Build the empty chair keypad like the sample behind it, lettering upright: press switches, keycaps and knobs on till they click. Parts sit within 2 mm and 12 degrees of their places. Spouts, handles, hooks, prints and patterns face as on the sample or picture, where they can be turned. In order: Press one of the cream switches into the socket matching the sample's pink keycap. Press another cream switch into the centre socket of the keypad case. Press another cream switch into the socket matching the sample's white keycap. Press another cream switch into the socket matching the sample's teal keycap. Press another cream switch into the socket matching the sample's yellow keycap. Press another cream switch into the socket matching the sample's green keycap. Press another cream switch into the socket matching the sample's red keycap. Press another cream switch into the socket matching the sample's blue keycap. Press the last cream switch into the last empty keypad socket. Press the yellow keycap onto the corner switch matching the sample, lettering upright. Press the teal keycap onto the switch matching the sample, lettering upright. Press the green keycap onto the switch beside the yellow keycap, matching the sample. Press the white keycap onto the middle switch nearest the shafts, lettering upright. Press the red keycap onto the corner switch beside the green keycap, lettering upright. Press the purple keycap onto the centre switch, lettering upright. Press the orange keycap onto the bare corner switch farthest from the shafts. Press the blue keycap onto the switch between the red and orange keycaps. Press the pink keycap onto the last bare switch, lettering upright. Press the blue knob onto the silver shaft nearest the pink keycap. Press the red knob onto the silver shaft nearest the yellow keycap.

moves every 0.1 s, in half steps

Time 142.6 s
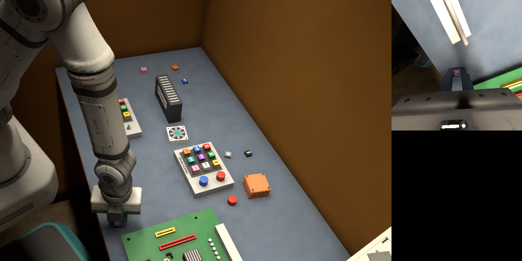C546 R479717377500600500600500502018e457569383

hold
hold
hold
R500486500
R500470500500502500500
R499454502500514500500
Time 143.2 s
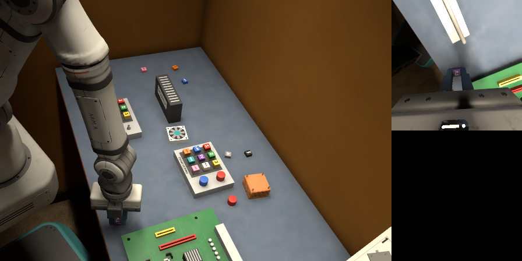C546 R479713377500600500600500500017e453567384

R499444506500526500500
R497430521500540500500
R495422536500552500500
R494424557500566500500
R496436577500576500500
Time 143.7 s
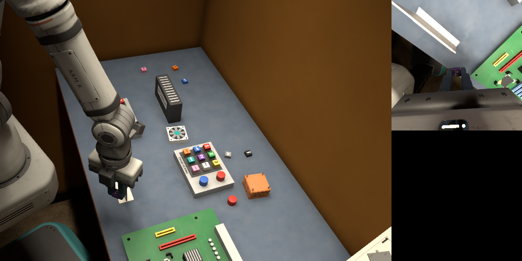C546 R478694387501600500589499454017e433556393

R499452592499582502500
R501468600500582500500
R498482606502582501500
R492490607503584499500
R483498606501584498500
